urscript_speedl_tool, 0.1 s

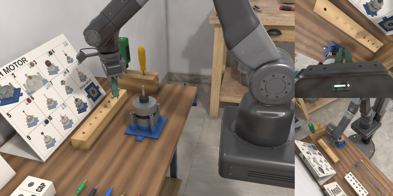R -141 448 784, -1 100 1, -32 -1 95, 7. Camera 579, -4 52 85, 100 7 0

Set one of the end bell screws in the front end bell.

speedl(in_tool([-0.035, -0.190, -0.020, 0.00, 0.00, -0.33]), a=5)
rq_move(255)
